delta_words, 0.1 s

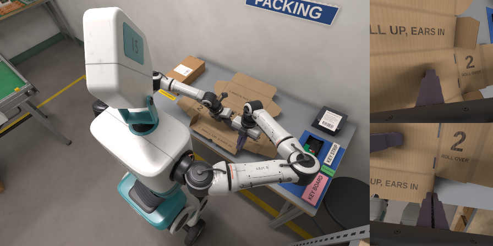R 183 911 482, -13 98 -17, 77 0 -64, 2. L 180 961 629, 53 84 -15, 66 -52 -55, 0. Base. Camera 976, -8 81 58, 99 10 0

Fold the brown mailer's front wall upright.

R right 18 up 6 away 22 tipnear 4 cw 1 tipleft 3 open 1 L left 3 down 13 tipleft 1 B500500500
